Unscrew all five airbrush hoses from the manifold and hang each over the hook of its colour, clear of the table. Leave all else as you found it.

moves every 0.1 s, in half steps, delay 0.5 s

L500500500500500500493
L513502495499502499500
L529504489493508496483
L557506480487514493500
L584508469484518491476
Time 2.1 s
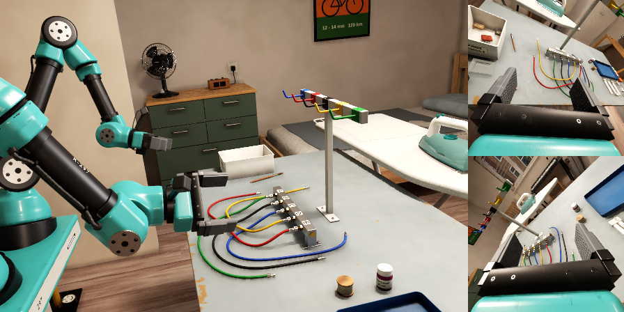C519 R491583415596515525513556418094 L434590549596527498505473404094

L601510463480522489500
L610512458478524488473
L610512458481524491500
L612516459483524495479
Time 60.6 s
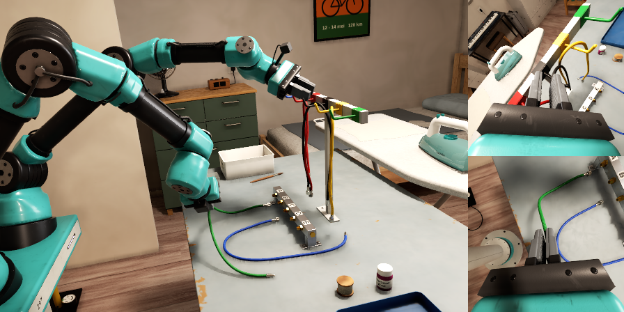C519 R474609478513571569599486496005 L546548506579546460439551439017

R578402490511508488500 L396540465495506517505
R582406483511510491500 L420560442496508519500
R586414476511512491500 L449576425496508519505
R589424466510514493500 L472586416495506517500
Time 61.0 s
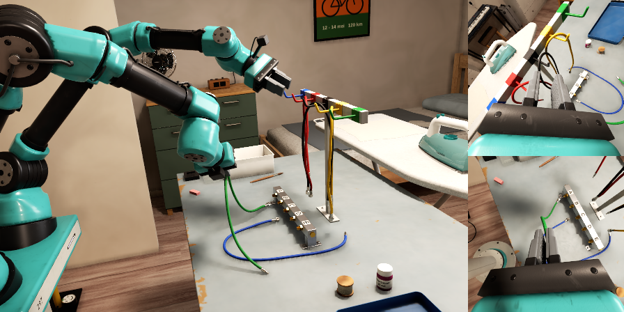C519 R489585479522563575597479489005 L524545507574552457433544440027

R592428457510514493500 L481586411496506516504
R594438449510514493500 L486586413498506514500
R593446445508516491500 L487584414499506513500
R586458446507516490500 L487590420499504513500
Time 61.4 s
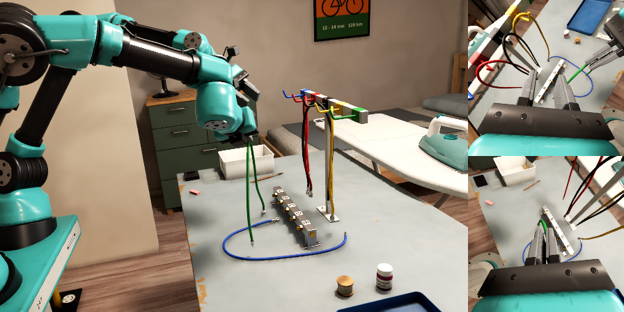C519 R506564476531555578594473481005 L504555498565559452426534442037

R575468449505514489500 L485596423499504513500
R555478461504510490500 L484598433500502514500
R539484473504508493500 L481604438499500516500
R518494487 L480608448499498516500
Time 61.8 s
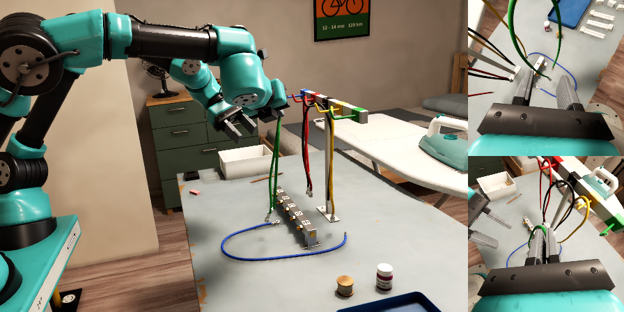C519 R527549466542547577590470469005 L500574479556565448421524444042

L479612455501498517500
R500498500 L478608465502498516500
L479604475500496514500
L482580484500496511500
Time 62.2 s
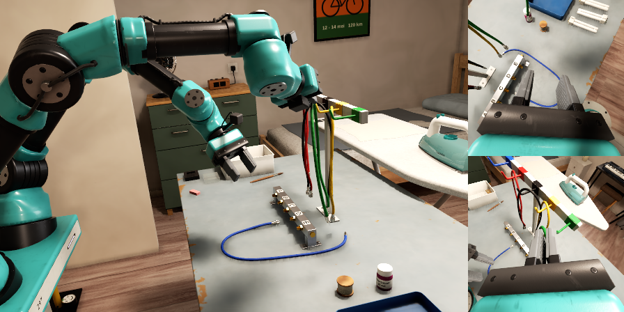C519 R541542456552541575585465460005 L497595462548570447417515446042

L487556491502498507500
L493528496502500504500
L499510499
hold
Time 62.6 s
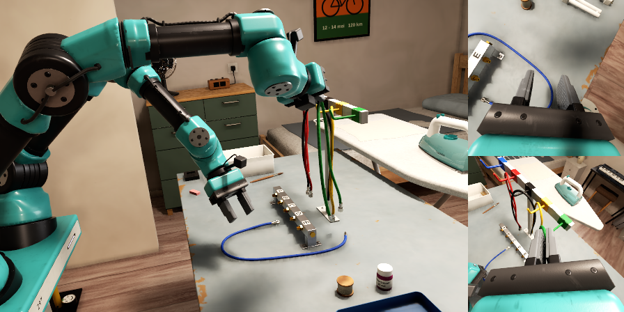C519 R543542455553540574584465459005 L492619454540576448417505444042

hold
hold
hold
hold
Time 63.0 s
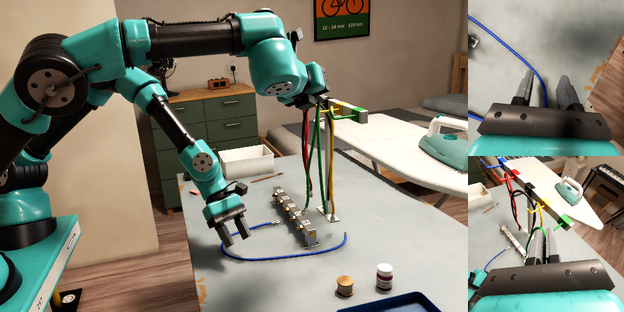C519 R543542455553540575584465459005 L490629452537578449418501443042

hold
hold
hold
hold
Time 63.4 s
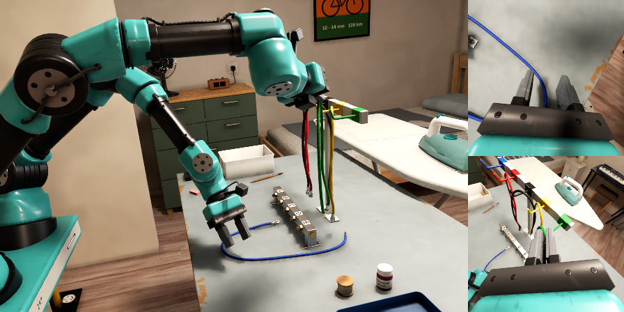C519 R543542455553540575584465459005 L490629452537578449418501443042

hold
hold
hold
hold
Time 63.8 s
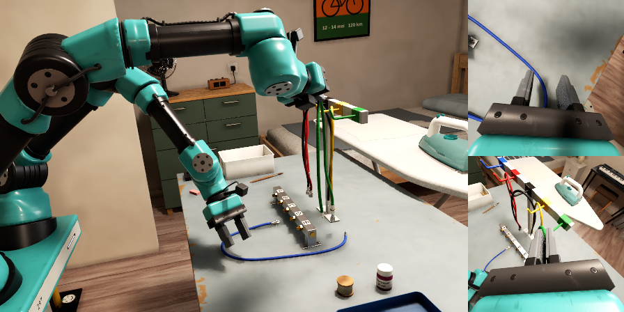C519 R543542455553540575584465459005 L490629452537578449418501443042

hold
hold
hold
hold
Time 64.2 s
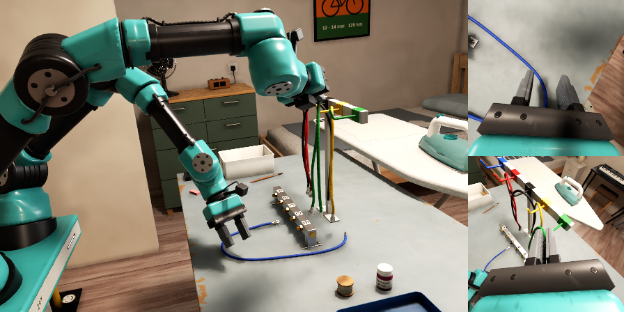C519 R543542455553540575584465459005 L490629452537578449418501443042

hold
hold
hold
hold
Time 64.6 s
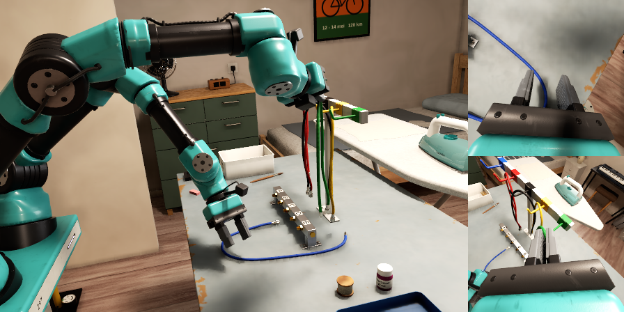C519 R543542455553540575584465459005 L490629452537578449418501443042

hold
hold
hold
hold
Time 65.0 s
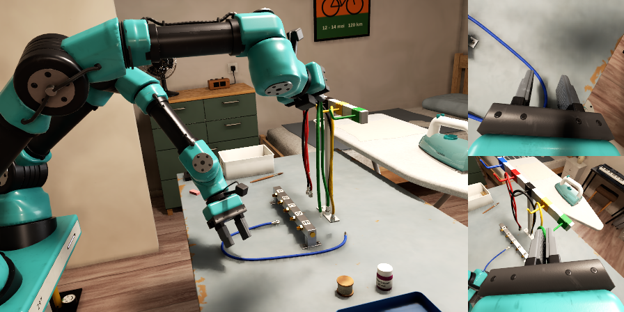C519 R543542455553540575584465459005 L490629452537578449418501443042

R509500503500500497500 L501506499500500500480
R520500505501502496500 L501512499
R536502509503504494500 L503524497500500503500
R547502511503504491500 L503534497502500504500
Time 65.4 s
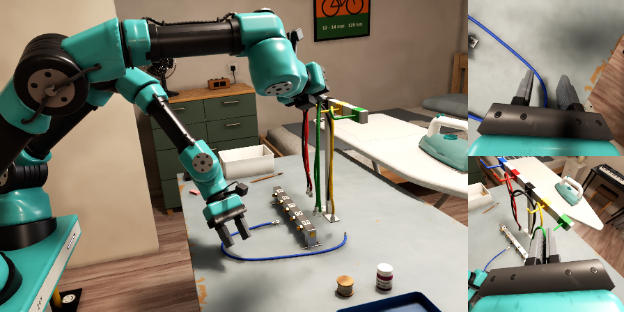C519 R543542455553540575584465459005 L490629452537578449418501443042

R556508511501504490500 L503540497
R554512510503504491500 L501536499
R541528509 L500530500
R526540508500502500500 L500518500500500500478
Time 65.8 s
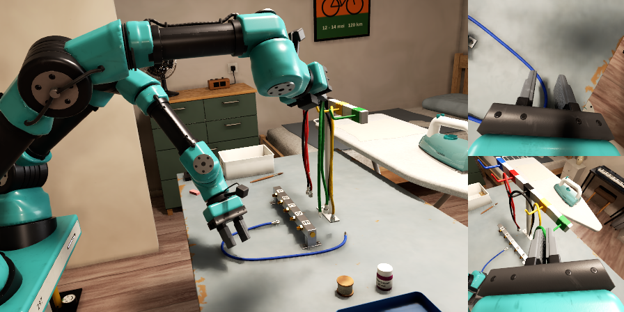C519 R546541456555539574583464458005 L490631451536578449418501443024

R513536504
R506524500500500503512 L500502500
R500512497
hold
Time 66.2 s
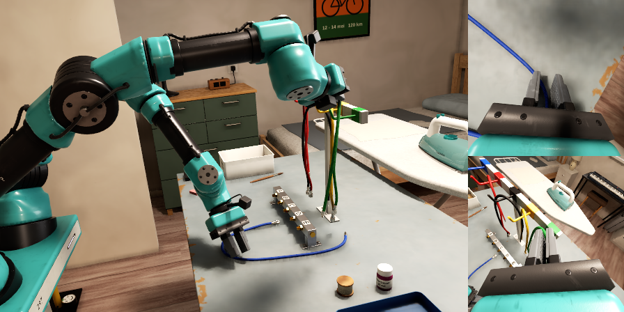C519 R557544458559535573580460455005 L491639451535579449418500443022

R500500500
hold
hold
hold
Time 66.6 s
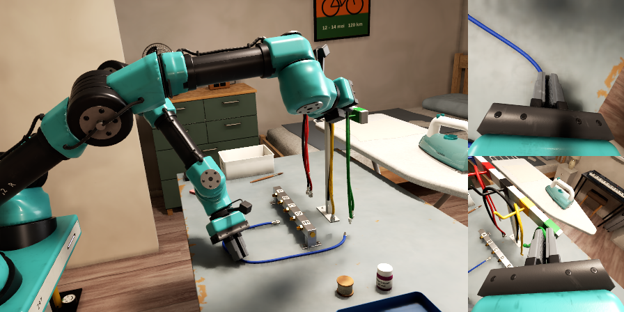C519 R559551459558535573580461455012 L491641451535579449418500443006

R487494491499500501500 L503482503500500497500
R474486478499500504504 L506460505498500496500
R455472460499500507500 L510434510497500492500
R437468447497500509527 L516414515497500489500
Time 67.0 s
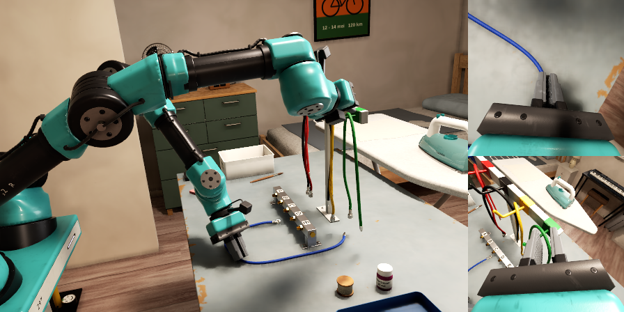C519 R559551459558536573580461455017 L491641451535579449418500443006

R423462433497502509500 L519394521497504486500
R421468429498502511540 L521384525497506486500
R424472432499502510500 L524380528495506485500
R431474436499502507500 L525378532497508483500
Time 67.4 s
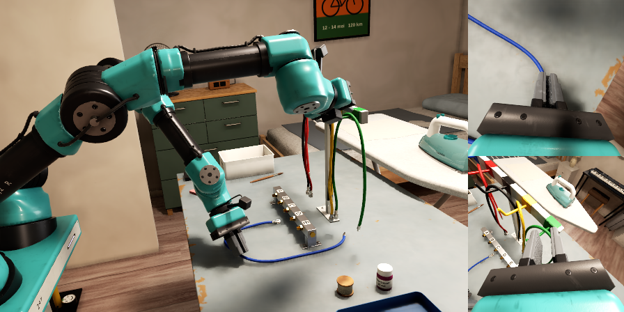C519 R556549456558537573581462455021 L491635452537578449418501443006

R450482454497502506500 L525382535498508482500
R468488470 L527382539498506482500
R484496485 L530384544498504482500
L530386547499504480500
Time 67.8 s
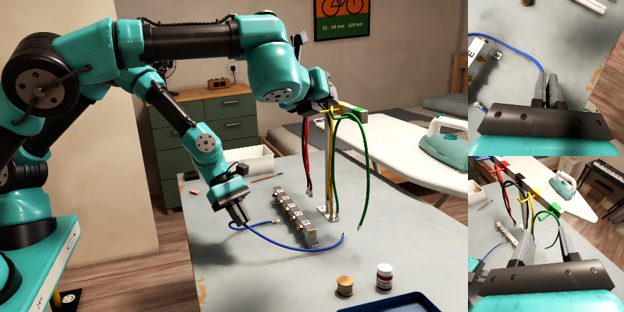C519 R539541441556542571583467454052 L496611456543572446417509445006

R500500500 L530390558499502480500
L532398568501502482500
L532412580501500484500
L530422591502498486500
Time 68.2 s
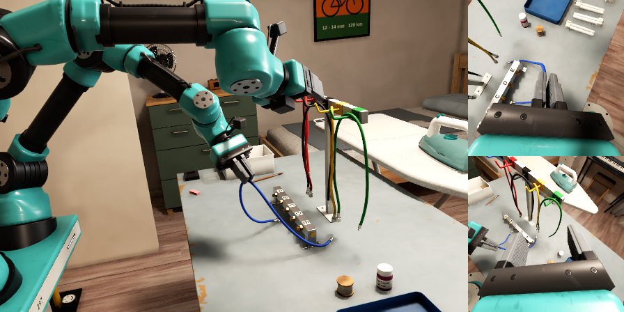C519 R529538432556544570583469453070 L501585464550565442416519449006

L530438605504496487500
L531448614504494490500
L528464614505494491500
L528470619505492491500
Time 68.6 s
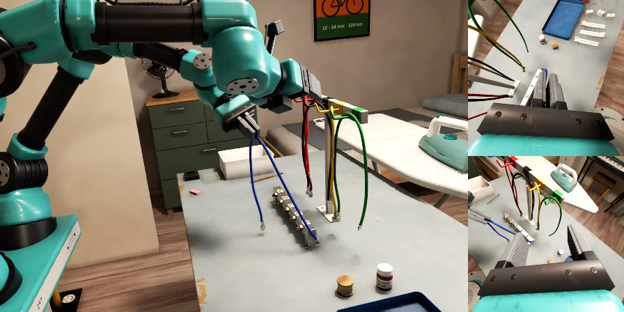C519 R529538432556544570583469454070 L508562478557557441419531451006

L528474622505492491500
L528474619504490493500
L525478608503488491500
L522482594501486493500
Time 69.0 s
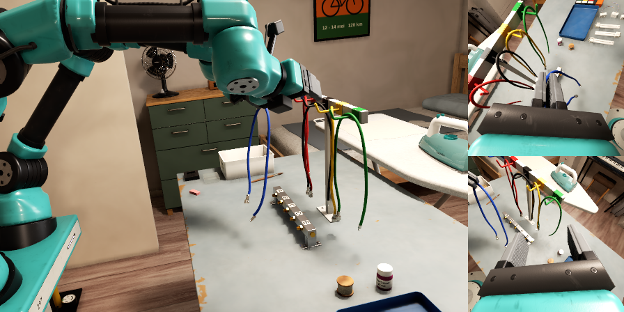C519 R529538432556544570583469454070 L515549501564553445423539450006

L517486573500488494500
L512490549501492496500
L505494524
hold
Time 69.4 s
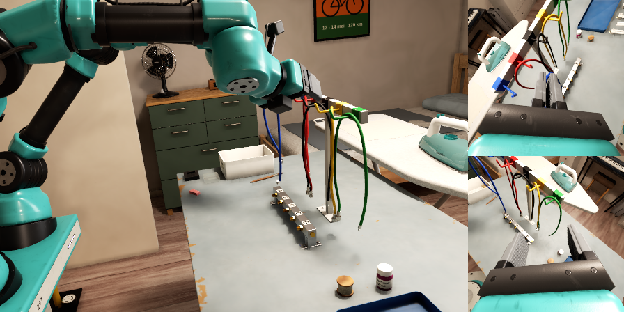C519 R529538432556544570583469454070 L521543527570551451429546446006

hold
hold
hold
L510500501499500499500
